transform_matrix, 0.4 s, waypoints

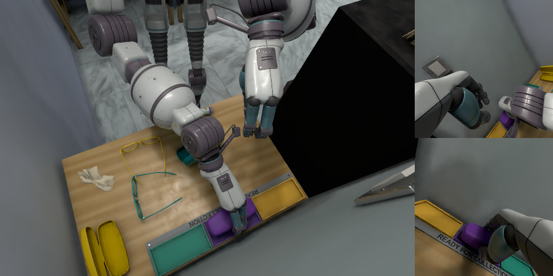R 818 112 62, 20 7 -98, 92 32 21, 57, tips 21 49 151, 31 128 154, 5 126 155. L 687 144 324, 30 5 -95, -96 4 -29, 15, tips 21 -40 153, 34 -76 155, 9 -76 155. Base. Camera 908 -6 743, -42 10 -90, 11 99 6
right matrix: -0.327 0.924 0.195 0.818 0.945 0.321 0.066 0.112 -0.001 0.206 -0.978 0.062; gripper: 0.057; thumb: 0.021 0.049 0.151; index: 0.031 0.128 0.154; middle: 0.005 0.126 0.155
left matrix: -0.026 -0.955 0.295 0.687 -0.998 0.041 0.046 0.144 -0.056 -0.294 -0.954 0.324; gripper: 0.015; thumb: 0.021 -0.040 0.153; index: 0.034 -0.076 0.155; middle: 0.009 -0.076 0.155
base: 0.000 0.000 0.000

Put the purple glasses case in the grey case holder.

right matrix: -0.328 0.924 0.196 0.818 0.945 0.321 0.066 0.114 -0.002 0.207 -0.978 0.061; gripper: 0.042; thumb: 0.021 0.057 0.148; index: 0.031 0.126 0.155; middle: 0.006 0.119 0.156
left matrix: -0.026 -0.955 0.295 0.687 -0.998 0.041 0.046 0.143 -0.056 -0.294 -0.954 0.324; thumb: 0.022 -0.041 0.153; index: 0.034 -0.075 0.155
